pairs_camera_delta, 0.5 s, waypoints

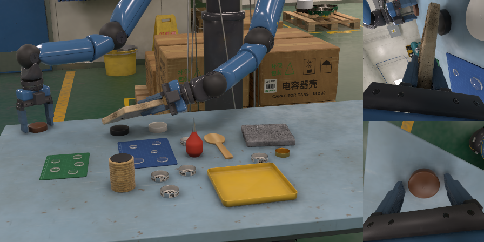R -464 12 1685, 2 94 33, 74 -24 63, 80. L -113 -39 1565, -95 31 3, 31 95 -7, 23. Base. Camera 1372, -3 -94 -33

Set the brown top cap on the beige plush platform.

R: position x=+1 y=+0 z=+0 rotation rx=+0.1 ry=+0.0 rz=+0.0 grip=-32 | L: position x=+0 y=-1 z=+0 rotation rx=+0.0 ry=-0.1 rz=+0.2 grip=-23 | base forward=+0 left=+0 turn_left=+0.0
